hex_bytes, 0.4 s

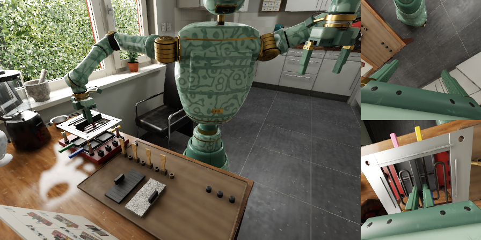R -459 437 775, 0 100 0, 87 0 -49, 12. L 443 141 573, 0 100 0, 99 0 11, 110. Base. Camera 595, 0 49 87, 100 0 0

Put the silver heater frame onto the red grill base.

81E75D84E800800800FFF800800800800800800000800800800
